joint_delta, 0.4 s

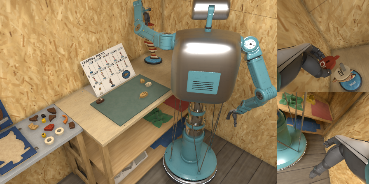R joints -31 28 -17 80 43 -19 -23, 100 -281 638, -28 3 -96, 91 34 -25, 96, tips 15 -12 123, 21 106 124, 4 106 125. L joints 80 45 -31 48 63 -82 -7, 611 468 1214, 0 -20 -98, -100 2 0, 42, tips 15 -16 124, 21 -73 125, 4 -74 125. Torso joints 421. Base. Camera -1300 96 1950, 77 20 -61, 21 -98 -5

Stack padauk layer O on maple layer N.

Rt500500500 L445524511614506490577485t500494499i500505500m500501500 B500500500
